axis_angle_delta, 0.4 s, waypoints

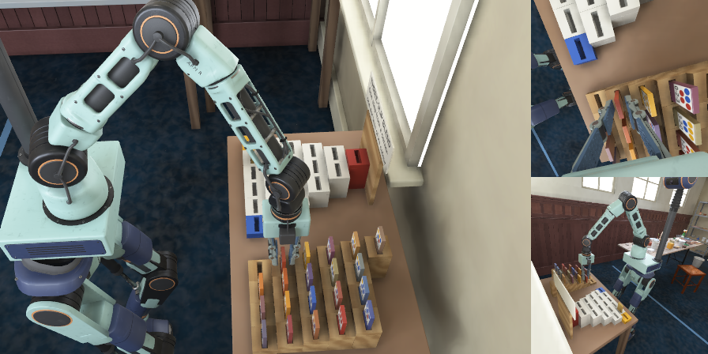R 471 -92 79, 0 0 -100, 100 0 0, 26. Base. Camera 383 -730 1153, 4 63 -78, 100 -7 0

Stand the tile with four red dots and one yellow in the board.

position: 0.0 0.1 -0.2; rotation: -0.02 -1.00 0.09 0.2; gripper: 0.0
base: 0.0 0.0 0.0
